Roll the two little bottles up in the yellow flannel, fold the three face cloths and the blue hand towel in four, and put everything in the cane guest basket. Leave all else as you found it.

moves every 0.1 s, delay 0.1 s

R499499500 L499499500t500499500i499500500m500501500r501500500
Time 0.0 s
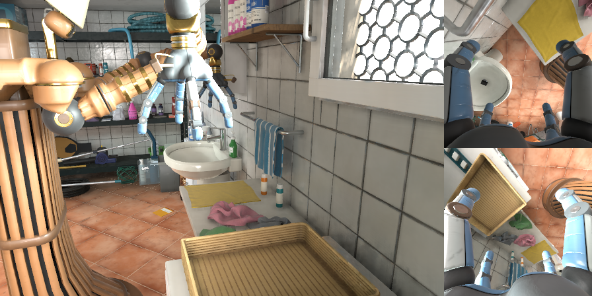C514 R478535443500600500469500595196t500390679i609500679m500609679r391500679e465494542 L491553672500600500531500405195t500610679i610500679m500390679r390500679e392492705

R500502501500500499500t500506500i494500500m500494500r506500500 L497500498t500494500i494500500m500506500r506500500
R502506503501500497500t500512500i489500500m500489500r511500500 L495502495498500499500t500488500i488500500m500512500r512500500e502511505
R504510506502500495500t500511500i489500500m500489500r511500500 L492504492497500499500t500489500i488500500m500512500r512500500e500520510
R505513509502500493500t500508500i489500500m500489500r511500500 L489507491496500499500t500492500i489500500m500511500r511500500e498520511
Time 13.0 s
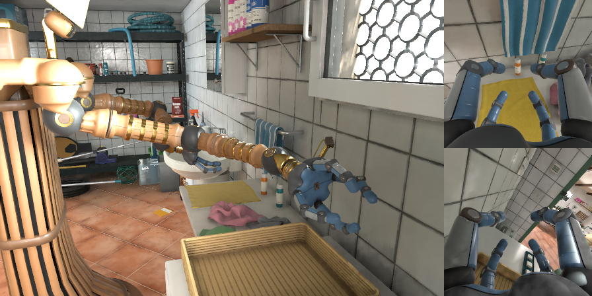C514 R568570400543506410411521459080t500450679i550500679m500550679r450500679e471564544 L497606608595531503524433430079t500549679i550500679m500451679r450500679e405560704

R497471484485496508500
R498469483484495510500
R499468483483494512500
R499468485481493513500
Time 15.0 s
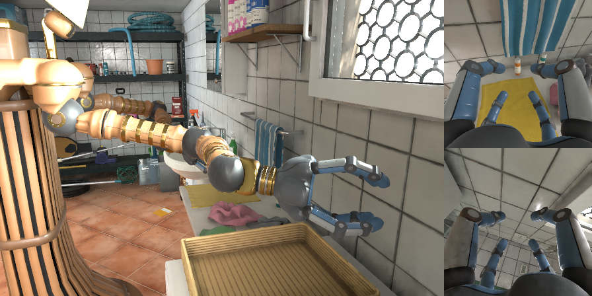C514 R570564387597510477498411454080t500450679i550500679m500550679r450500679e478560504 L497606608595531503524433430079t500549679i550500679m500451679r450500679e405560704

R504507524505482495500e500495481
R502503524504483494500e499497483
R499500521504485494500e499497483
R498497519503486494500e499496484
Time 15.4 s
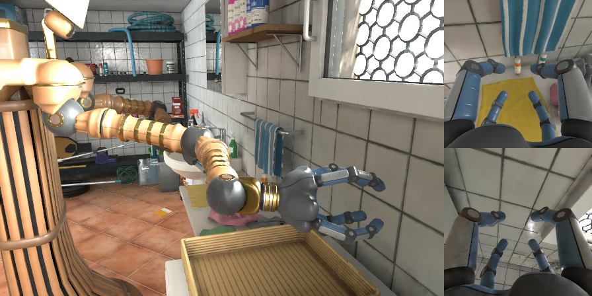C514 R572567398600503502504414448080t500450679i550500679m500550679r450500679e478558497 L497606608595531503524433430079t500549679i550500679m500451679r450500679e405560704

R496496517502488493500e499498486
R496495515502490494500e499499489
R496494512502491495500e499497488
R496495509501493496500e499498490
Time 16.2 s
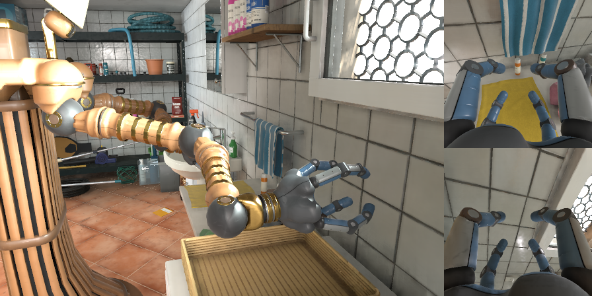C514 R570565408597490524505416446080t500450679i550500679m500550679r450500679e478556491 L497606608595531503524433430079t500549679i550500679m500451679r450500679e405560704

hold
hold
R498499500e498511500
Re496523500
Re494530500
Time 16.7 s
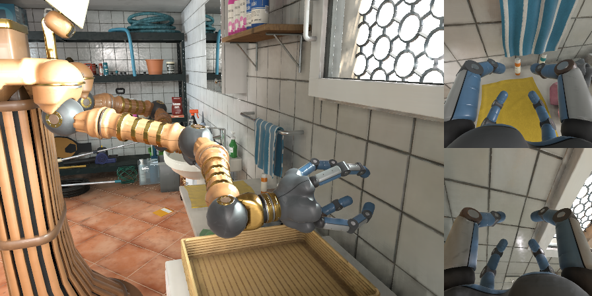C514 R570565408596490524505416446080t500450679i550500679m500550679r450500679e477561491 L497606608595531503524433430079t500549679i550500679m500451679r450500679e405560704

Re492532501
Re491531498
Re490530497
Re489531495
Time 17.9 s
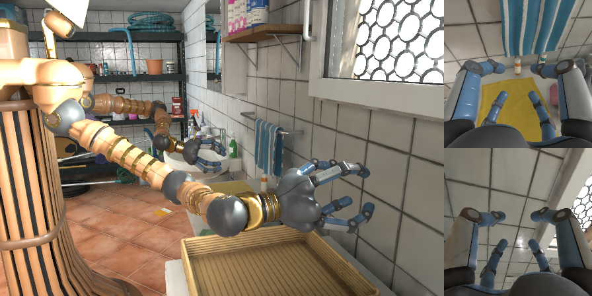C514 R570565408597491524506416446080t500450679i550500679m500550679r450500679e461596483 L497606608595531503524433430079t500549679i550500679m500451679r450500679e405560704

Re483520486
Re483518485
Re483516485
Re484514485
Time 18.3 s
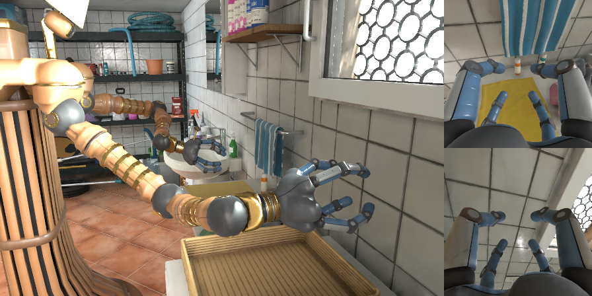C514 R570565408597491524506416446080t500450679i550500679m500550679r450500679e456603479 L497606608595531503524433430079t500549679i550500679m500451679r450500679e405560704

Re484513484
Re483512483
Re483510483
Re484508484
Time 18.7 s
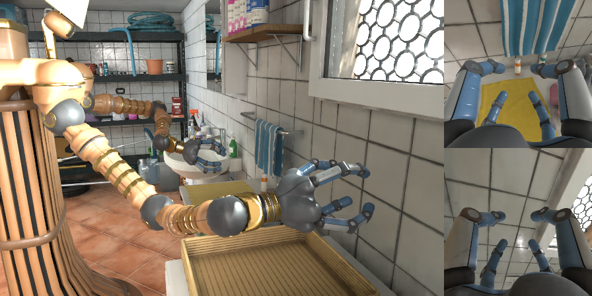C514 R570565408597491524505416446080t500450679i550500679m500550679r450500679e446610470 L497606608595531503524433430079t500549679i550500679m500451679r450500679e405560704

Re485507483
Re485506483
Re485505483
hold
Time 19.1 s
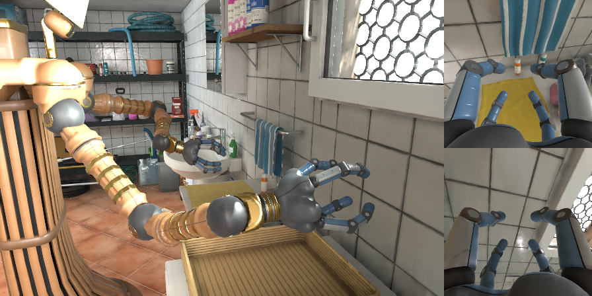C514 R570565408597490524505416446080t500450679i550500679m500550679r450500679e441612465 L497606608595531503524433430079t500549679i550500679m500451679r450500679e405560704

R498499501
Re499500497
hold
hold
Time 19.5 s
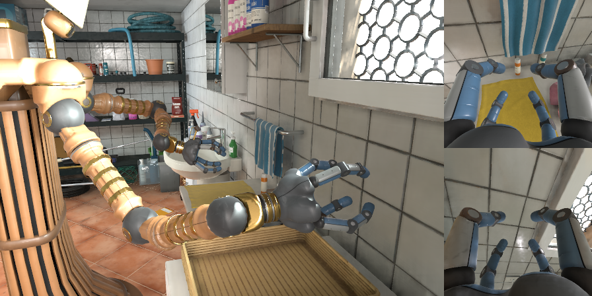C514 R570565408597490524505416446080t500450679i550500679m500550679r450500679e438614461 L497606608595531503524433430079t500549679i550500679m500451679r450500679e405560704

hold
hold
R499495502499499500500
R500491503498499500500
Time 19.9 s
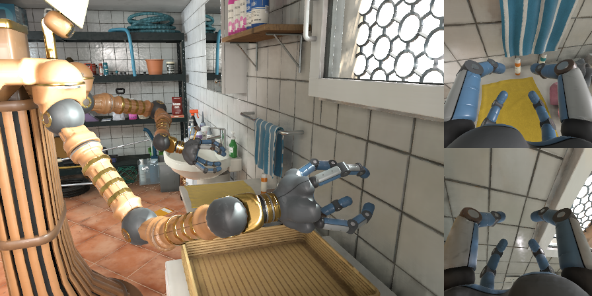C514 R570565408596490525505416447080t500450679i550500679m500550679r450500679e438613461 L497606608595531503524433430079t500549679i550500679m500451679r450500679e405560704

R501486504496500501500
R501482506494500501500
R501476507492500501500
R502472508490500501500e505487489
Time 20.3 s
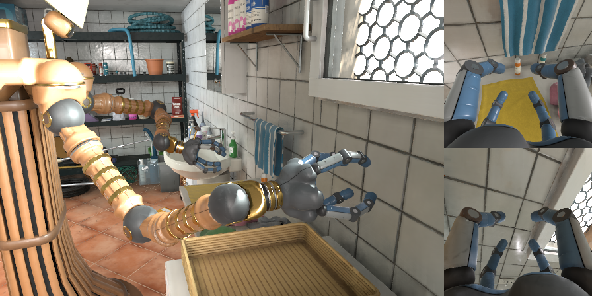C514 R571558410596494526506411454080t500450679i550500679m500550679r450500679e440610459 L497606608595531503524433430079t500549679i550500679m500451679r450500679e405560704

R502469510488500501500e505485486
R502466511486500502500e507483486
R501463513485500502500e508481486
R501461514484501502500e507479485
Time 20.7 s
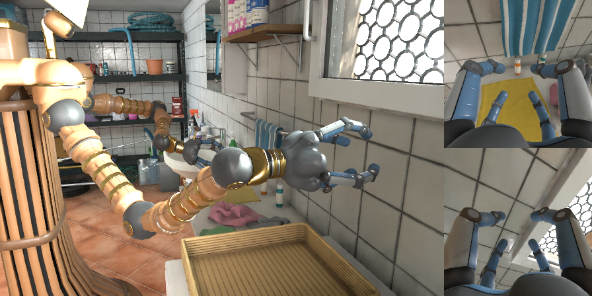C514 R573544415596501526509404473080t500450679i550500679m500550679r450500679e442603453 L497606608595531503524433430079t500549679i550500679m500451679r450500679e405560704

R500459513482501502500e506476483
R498458513480502503500e507474482
R497457513479503503500e506472481
R496457515479504503500e504471481
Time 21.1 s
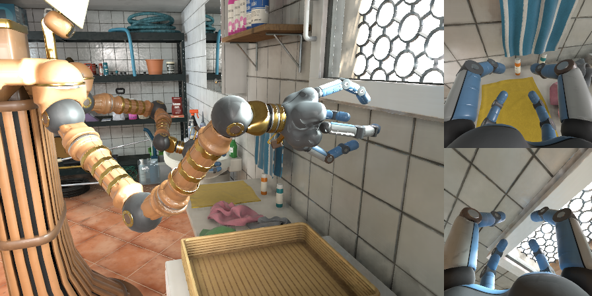C514 R573527420597513521513401502080t500450679i550500679m500550679r450500679e445592445 L497606608595531503524433430079t500549679i550500679m500451679r450500679e405560704

R494457514477505503500e503469480
R492459514476506503500e502468480
R491460513476507503500e501467480
R489461512475508504500e499466480
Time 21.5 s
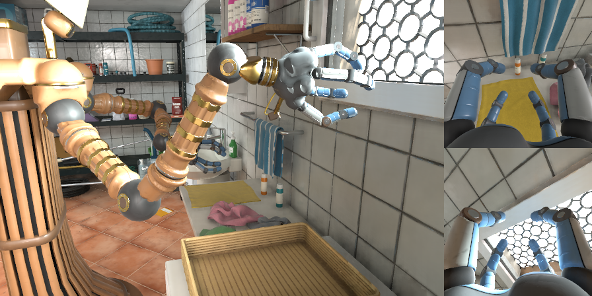C514 R571509425597522505519408536080t500450679i550500679m500550679r450500679e445579436 L497606608595531503524433430079t500549679i550500679m500451679r450500679e405560704

R488462512474508504500e497465480
R486464511474509503500e495464480
R485467510474510503500e493465481
R484469510474511502500e492463482
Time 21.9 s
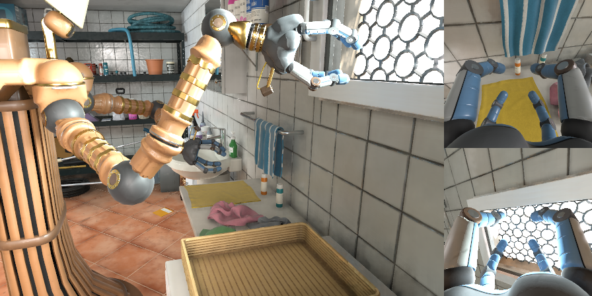C514 R566494429595525482531430565080t500450679i550500679m500550679r450500679e442563427 L497606608595531503524433430079t500549679i550500679m500451679r450500679e405560704

R483471509474512502500e491462483
R482474508475512502500e488463483
R481476508475511502500e489463486
R481479508475511501500e487465487
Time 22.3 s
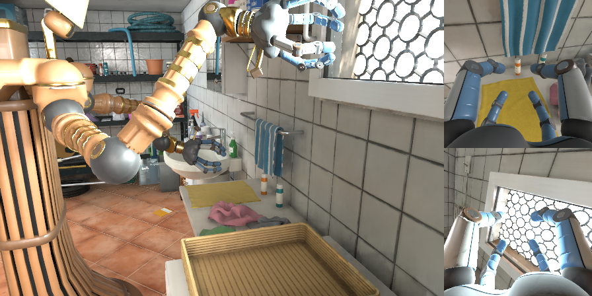C514 R558483431589515457546461580080t500450679i550500679m500550679r450500679e437546419 L497606608595531503524433430079t500549679i550500679m500451679r450500679e405560704

R481482507476512501500e486466488
R480484507476512501500e486466490
R480487507477511500500e486467492
R480490506478510500500e484469492
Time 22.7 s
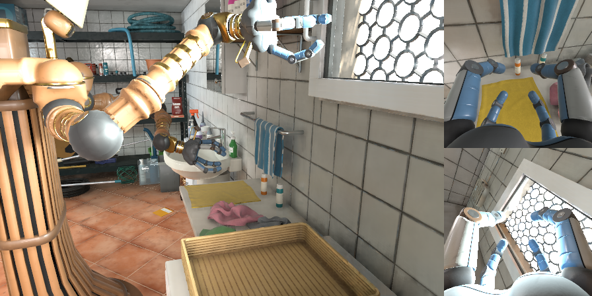C514 R551476433581498441559488580080t500450679i550500679m500550679r450500679e431535415 L497606608595531503524433430079t500549679i550500679m500451679r450500679e405560704

R480492504479510501500e484468494
R481494504480509501500e485469496
R482496504481509500500e486473497
R482498503482508500500e487476498
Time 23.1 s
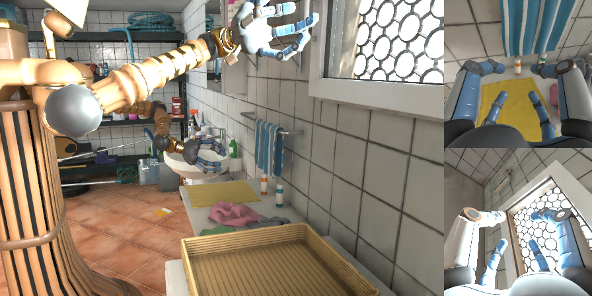C514 R543473434571478434570513570080t500450679i550500679m500550679r450500679e423521411 L497606608595531503524433430079t500549679i550500679m500451679r450500679e405560704

R483500503484507500500e487476499
R484500502485506500500e488477500
R484501501486506501500e489481500
R485502501488505501500e490482501
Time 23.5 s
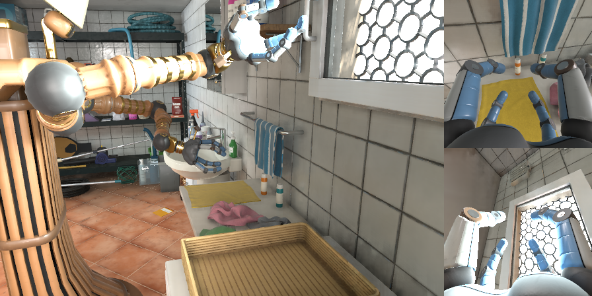C514 R535473435564460434577531556080t500450679i550500679m500550679r450500679e414508410 L497606608595531503524433430079t500549679i550500679m500451679r450500679e405560704

R487503501489504500500e492484502
R488502501490504500500e493486502
R489502500492504501500e494489501
R490502500494503501500e496491501
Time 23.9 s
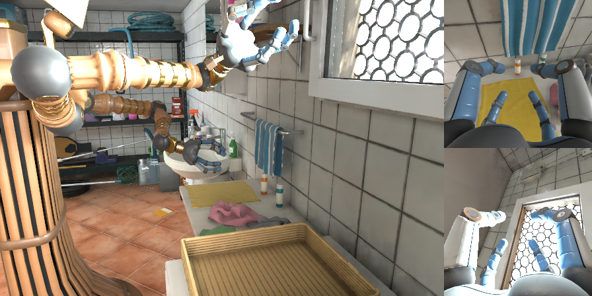C514 R530474435560450438580540546080t500450679i550500679m500550679r450500679e409501410 L497606608595531503524433430079t500549679i550500679m500451679r450500679e405560704

R492501500495502500500e497493501
R494500500496501500500e499496502
R496500500498501500500e501498501
hold
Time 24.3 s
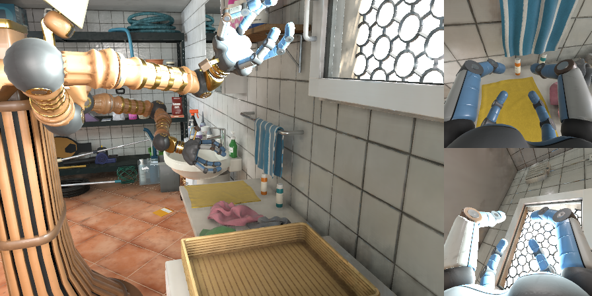C514 R528475435560447440580543542080t500450679i550500679m500550679r450500679e407499410 L497606608595531503524433430079t500549679i550500679m500451679r450500679e405560704

hold
R498499501
hold
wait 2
R496505508499499501500e504513497
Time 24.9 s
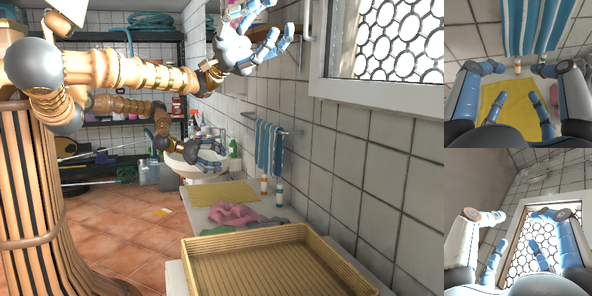C514 R528475435559447439580543541080t500450679i550500679m500550679r450500679e407499410 L497606608595531503524433430079t500549679i550500679m500451679r450500679e405560704

R493513515499497502500e505525493
R491520522500495503500
R489526528499494504500 L499499501500500499500
R488531534499493505500 L498500501
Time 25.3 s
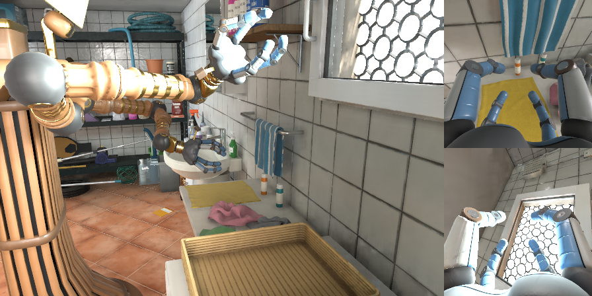C514 R525484444566450444575547546080t500450679i550500679m500550679r450500679e408506407 L497606608595530503524433430079t500549679i550500679m500451679r450500679e405560704

R488533537499492506500 L498500501500500499500
R489535537499492506500e510508502
R490535536499492506500e512508503 L499500500500500499500
R491535535499492506500e513510503
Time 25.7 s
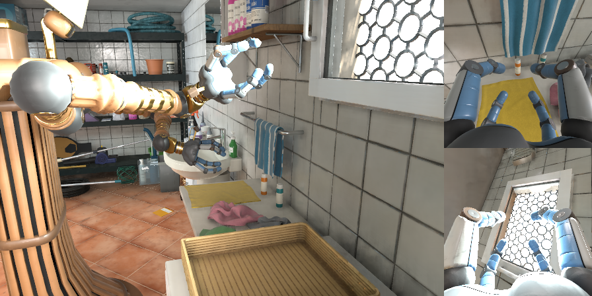C514 R521500461576455453564554554080t500450679i550500679m500550679r450500679e411510408 L496606608596529503523433430079t500549679i550500679m500451679r450500679e405561704

R492535535499492506500e515512503 L499500501500500499500
R492534534499492506500e516512504 L499499501500500498500
R493534534499492506500e517512505
R494534533499492506500e517513505 L499500500
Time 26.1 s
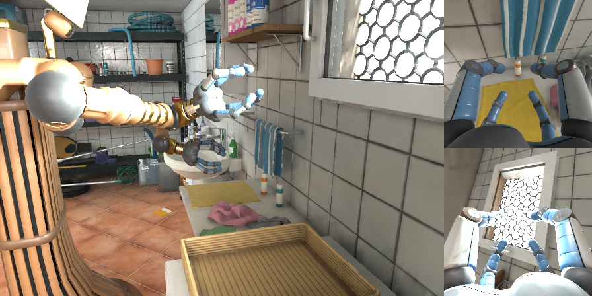C514 R518516476585462464552560560080t500450679i550500679m500550679r450500679e418515409 L497606608596528503522432430079t500549679i550500679m500451679r450500679e405562704

R494534533499492506500e518513506 L500500500500500499500
R495533532499492506500e519513508 L500500501
R496533532499491506500e517514507 L499500501500500499500
R497533531499491507500e516514508 L499500501
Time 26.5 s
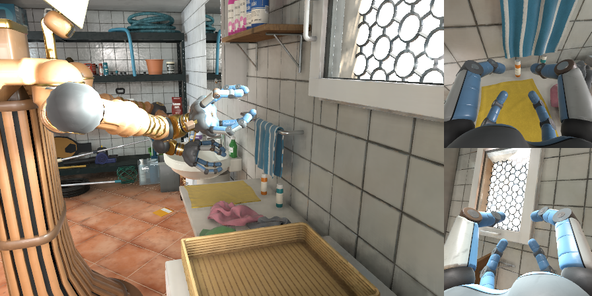C514 R517530489591469474541565564080t500450679i550500679m500550679r450500679e423520411 L497607608596527503521432430079t500549679i550500679m500451679r450500679e405562703

R497533530499492507500e516514507 L499501500500500499500
R497533530499492506500e518514510 L499501500
R498533530499492506500 L499501500499500499500
R499532529499491507500 L500501501
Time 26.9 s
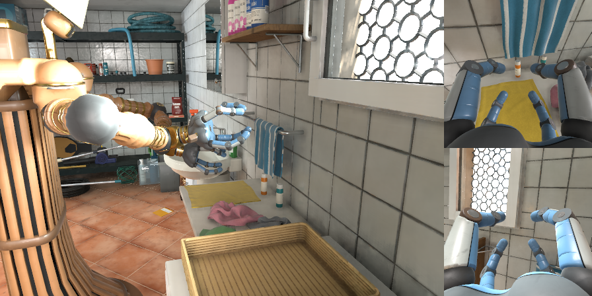C514 R516547504597478487525569568080t500450679i550500679m500550679r450500679e433528416 L497607608597526503520432430079t500549679i550500679m500451679r450500679e405563703

R499532528499491507500 L500501501500500499500
R499532528499492506500 L499500500500500498500
R500532528499492506500e515511510 L499501500
R501532527499491507500e512508510 L500501501500500499500
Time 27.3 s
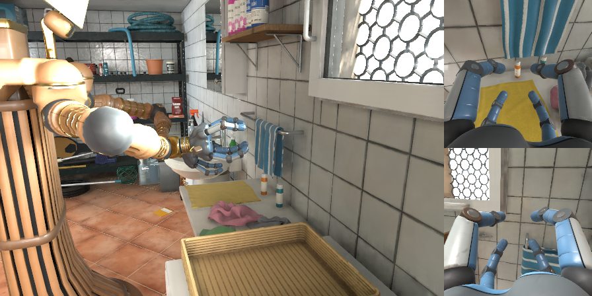C514 R517563517599487500510572569080t500450679i550500679m500550679r450500679e439534420 L498608608597524503519431430079t500549679i550500679m500451679r450500679e405564703

R502531526499491507500e510508508 L500500501
R502531525499492507500e511509509 L500501501500500499500
R501531525499492507500e511509509 L500501500
R502531524499491506500e509507509 L500501500500500499500e501502498
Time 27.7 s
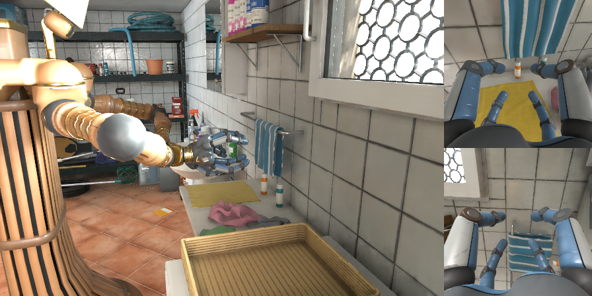C514 R518577528599497512494573568080t500450679i550500679m500550679r450500679e443539424 L498609608597523503519431430079t500549679i550500679m500451679r450500679e405565703

R503531524499491506500 L500501501e499503499
R504531523499491507500 L500502501500500499500
R503532523499492507500 L501502501500500499500
R504531523499492506500 L503503500500500499500
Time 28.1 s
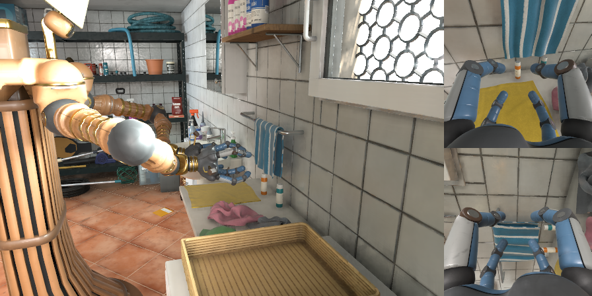C514 R520592539597506524479572566080t500450679i550500679m500550679r450500679e448543428 L499610608598522503518431430079t500549679i550500679m500451679r450500679e405567702

R506532523499493505500 L506507500
R509533524499494505500e515511517 L511512501
R511533524499494505500e516510520 L517516501
R513532524499494505500 L522519501
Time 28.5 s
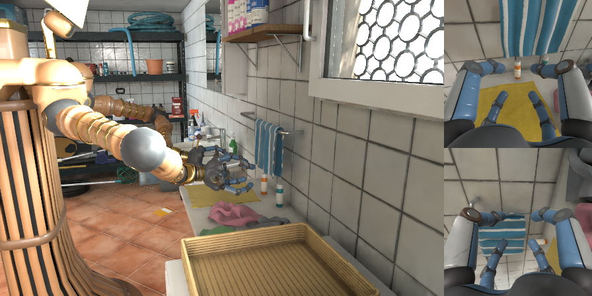C514 R525607550593513533468571562080t500450679i550500679m500550679r450500679e453549435 L505615608598521503517431430079t500549679i550500679m500451679r450500679e406569700

R514531523499494505500 L524520501
R515527520499494504500 L524519500
R516524517499494504500 L523517501
R517520514499496503500 L522514501
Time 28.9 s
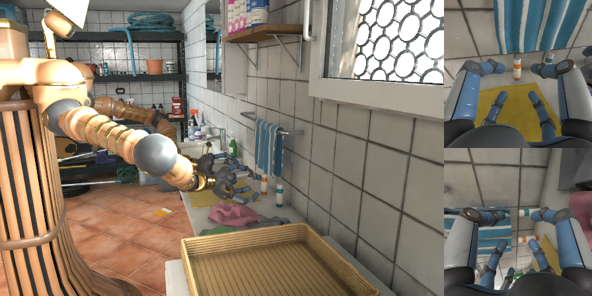C514 R532621559589519541458570558080t500450679i550500679m500550679r450500679e458554441 L516624608598521504517431430079t500549679i550500679m500451679r450500679e409573695

R517516511500498502500 L521511501
R517514510e510507517 L520510501
R518512509e510506517 L519509501
R516509509e508506514 L517507502
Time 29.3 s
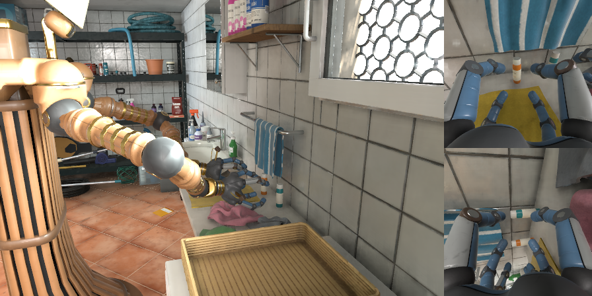C514 R540628564588520543456569558080t500450679i550500679m500550679r450500679e461557447 L526629608598521504517431430079t500549679i550500679m500451679r450500679e412575691

R513506506e506505511 L514504501
R509504504e504504508 L509502501
R505501503e503503506 L505501501
R502500502e502502504 L502500501
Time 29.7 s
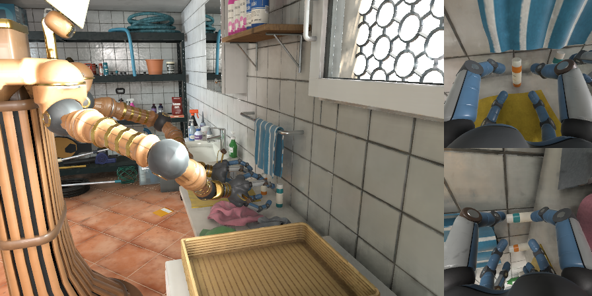C514 R545631566588521543456569558080t500450679i550500679m500550679r450500679e463559450 L531631608598521503517431430079t500549679i550500679m500451679r450500679e414575689

R500499501e502501504 L500499501
Re501501502
hold
hold
hold
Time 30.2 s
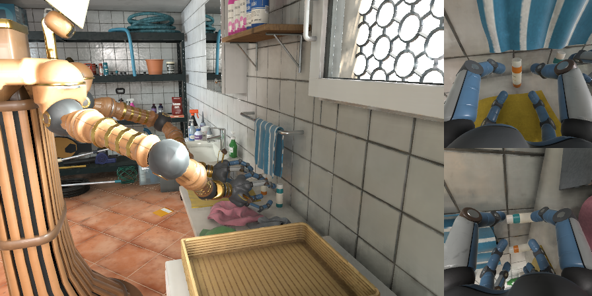C514 R545631566588521543456569558080t500450679i550500679m500550679r450500679e463559451 L531631608598521503517431430079t500549679i550500679m500451679r450500679e414575689

L499499501
L499498502
hold
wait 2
R501500502 L501500501
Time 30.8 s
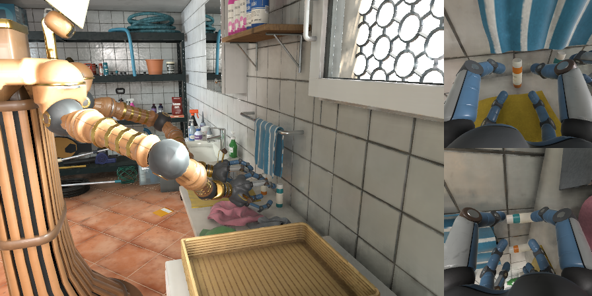C514 R545631566588521543456569558080t500450679i550500679m500550679r450500679e463559451 L531631609598521503517431430079t500549679i550500679m500451679r450500679e414575689

R504500503 L504501501
R506501504 L508502501
R509502505 L510502501
R511503507 L512502501
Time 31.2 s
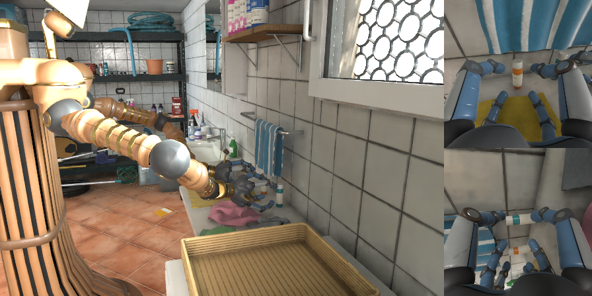C514 R548632567588521543456569558080t500450679i550500679m500550679r450500679e464560453 L535632609598521503517431430079t500549679i550500679m500451679r450500679e415575687

R512502508 L513503501
R512502507 L513503502
R512502507 L513503502
R511502508 L513503501
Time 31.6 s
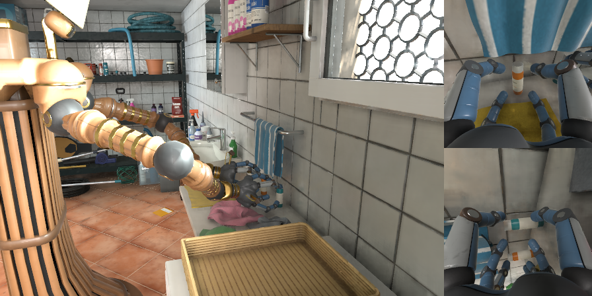C514 R554633571588521543456569557080t500450679i550500679m500550679r450500679e466562457 L541634609598521503517431430079t500549679i550500679m500451679r450500679e417575684

R511503507 L513502502
R510503506 L511502502
R509501506 L509502501
R506500504e505499510 L506501501
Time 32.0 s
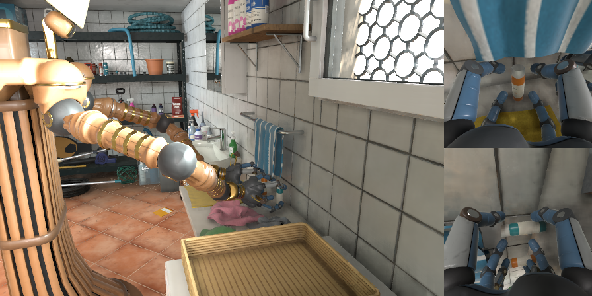C514 R560635573588521543456569558080t500450679i550500679m500550679r450500679e467564461 L547635610598521503517431430079t500549679i550500679m500451679r450500679e419576681

R503500503e504498508 L504500501
Re502501505
hold
hold
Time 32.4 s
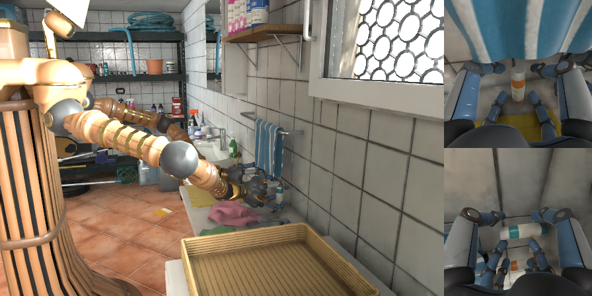C514 R561635574588521543456569558080t500450679i550500679m500550679r450500679e468563462 L548636610598521503517431430079t500549679i550500679m500451679r450500679e419576681

R499498500
Rt500502500i498500500m500498500r502500500 Lt500498500i498500500m500501500r502500500
Rt500508500i493500500m500493500r507500500 Lt500493500i492500500m500507500r508500500
Rt500512500i488500500m500488500r512500500 Lt500488500i488500500m500511500r512500500
Rt500512500i488500500m500488500r512500500 Lt500488500i488500500m500511500r512500500
Rt500512500i488500500m500488500r512500500 Lt500488500i488500500m500511500r512500500
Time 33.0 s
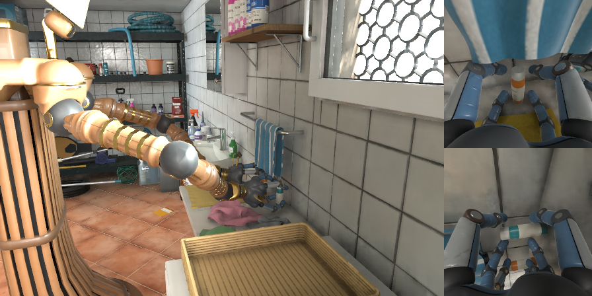C514 R561635574588521543456569557067t500458679i544500679m500544679r456500679e468563462 L548636610598521503517431430066t500542679i543500679m500456679r457500679e419576681

Rt500512500i488500500m500488500r512500500 Lt500488500i488500500m500512500r512500500
Rt500512500i488500500m500488500r512500500 Lt500488500i488500500m500512500r512500500
Rt500506500i489500500m500492500r511500500 Lt500495500i493500500m500512500r507500500
Rt500503497i494500496m500493496r505499496 Lt500497498i494500497m500506497r506500497
